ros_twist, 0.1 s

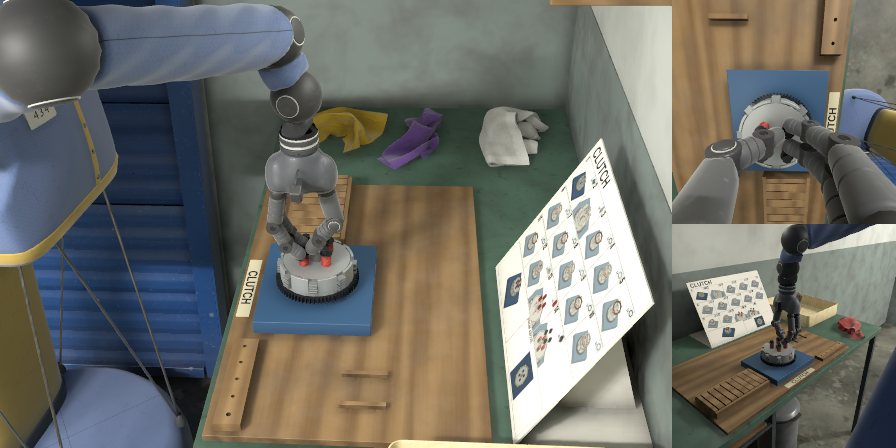R 646 -121 927, 1 0 -100, -99 -14 -1, 0, tips 0 -10 176, 15 9 178, -15 9 178. Base. Camera 1049 -1318 1805, -23 80 -56, 96 26 -3

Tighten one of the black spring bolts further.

twist: {linear: {x: -0.009, y: -0.006, z: 0.000}, angular: {x: -0.01, y: 0.00, z: -1.91}}
gripper: {position: 0.000}
thumb: {thumb_x: 0.000, thumb_y: 0.000, thumb_z: 0.000}
index: {index_x: 0.000, index_y: 0.000, index_z: 0.000}
middle: {middle_x: 0.000, middle_y: 0.000, middle_z: 0.000}
cmd_vel: {linear: {x: 0.000, y: 0.000}, angular: {z: 0.00}}
